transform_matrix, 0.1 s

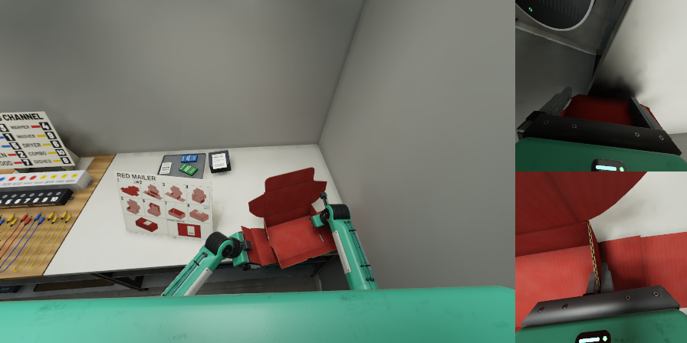R 513 -290 23, 28 9 -96, 29 -96 0, 2. L 376 11 53, 14 -52 -84, 97 24 2, 109. Base. Head -2 49. Camera 131 -2 851, 65 -2 -76, -3 -100 0
right matrix: 0.915 0.288 0.283 0.513 0.274 -0.958 0.089 -0.290 0.296 -0.004 -0.955 0.023; gripper: 0.002
left matrix: -0.188 0.972 0.144 0.376 0.823 0.236 -0.517 0.011 -0.536 0.021 -0.844 0.053; gripper: 0.109
base: 0.000 0.000 0.000
head: -0.027 0.860

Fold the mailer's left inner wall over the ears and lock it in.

right matrix: 0.905 0.291 0.311 0.513 0.276 -0.957 0.094 -0.290 0.324 0.001 -0.946 0.014; gripper: 0.000
left matrix: -0.182 0.970 0.158 0.374 0.872 0.234 -0.430 -0.001 -0.454 0.060 -0.889 0.064
head: -0.025 0.860
